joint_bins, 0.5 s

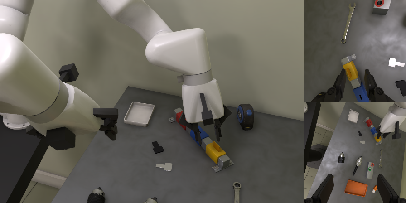R joints 31 -19 1 130 21 46 -79, 434 -39 1058, 20 43 -88, 96 11 27, 89. L joints -16 29 26 107 8 30 -81, 672 209 861, 25 -31 -92, -96 -20 -19, 42. Camera 628 -500 1528, -12 77 -62, 99 14 -1

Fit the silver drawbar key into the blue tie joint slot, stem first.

128 128 128 128 128 128 128 255 130 119 132 143 100 123 88 120
